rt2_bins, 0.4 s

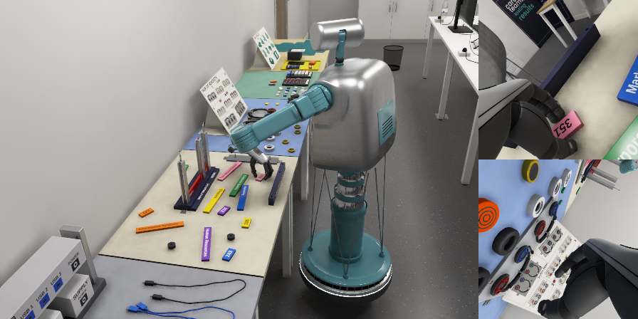R 549 -413 133, 93 -17 -32, 17 98 -1, 27, tips 15 17 124, 15 76 125, 7 44 74. L 320 274 15, -1 1 -100, 99 11 -1, 38, tips 15 -20 125, 21 -73 125, 4 -73 125. Base. Camera -656 1661 1005, 55 -69 -47, -80 -59 -6

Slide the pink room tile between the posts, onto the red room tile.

0 128 128 128 128 128 128 183 128 128 128 128 128 128 128 128 128 128 128 128 128 128 128 182 128 123 128 128 131 128 128 132 128 128 128 128
